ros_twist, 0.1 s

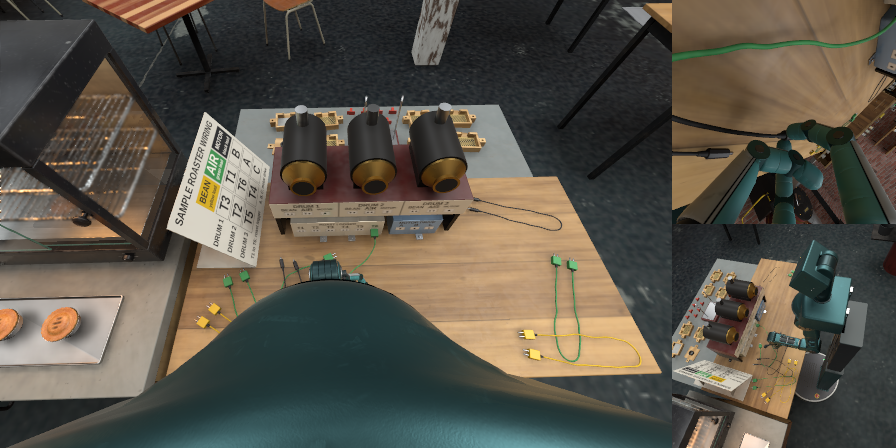R 311 -94 52, 7 -67 -74, 8 -73 67, 21, tips 0 30 106, 11 6 148, -12 7 148. Base. Head -3 60. Camera 96 -3 852, 50 -2 -87, -5 -100 0

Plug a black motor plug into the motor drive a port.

twist: {linear: {x: 0.110, y: -0.109, z: 0.023}, angular: {x: -0.01, y: -0.01, z: 1.15}}
gripper: {position: 0.000}
thumb: {thumb_x: 0.000, thumb_y: 0.000, thumb_z: 0.000}
index: {index_x: 0.000, index_y: 0.000, index_z: 0.000}
middle: {middle_x: 0.000, middle_y: 0.000, middle_z: 0.000}
cmd_vel: {linear: {x: 0.000, y: 0.000}, angular: {z: 0.00}}
head: {pan: 0.00, tilt: 0.00}
